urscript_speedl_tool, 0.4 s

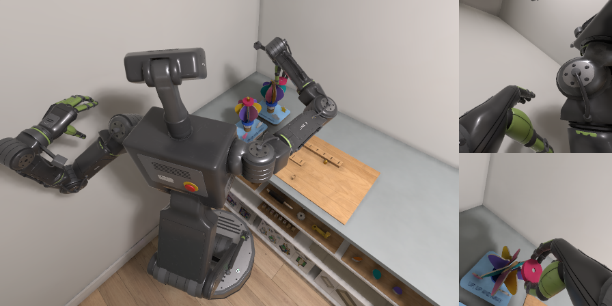R 217 646 932, 0 100 0, 67 -1 74, 42, tips 15 17 124, 24 74 126, 6 74 126, -11 43 56, -22 42 51. L -480 506 547, 9 71 69, -41 66 -63, 96, tips 15 12 123, 21 -106 124, 4 -106 125, -13 -107 122, -28 -104 102. Base. Camera 879, -3 79 62, 100 4 0

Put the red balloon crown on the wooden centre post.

speedl(in_tool([0.020, 0.002, 0.001, -0.01, -0.02, 0.00]), a=5) # right
rq_move(183) # right
set_thumb([0.000, 0.000, 0.000]) # right
set_index([0.000, 0.000, 0.000]) # right
set_middle([0.000, 0.000, 0.000]) # right
set_ring([0.000, 0.000, 0.000]) # right
set_little([0.000, 0.000, 0.000]) # right
speedl(in_tool([0.001, 0.000, -0.001, 0.00, 0.00, 0.00]), a=5) # left
rq_move(0) # left
set_thumb([0.000, 0.000, 0.000]) # left
set_index([0.000, 0.000, 0.000]) # left
set_middle([0.000, 0.000, 0.000]) # left
set_ring([0.000, 0.000, 0.000]) # left
set_little([0.000, 0.000, 0.000]) # left
set_base([0.000, 0.000, 0.000])
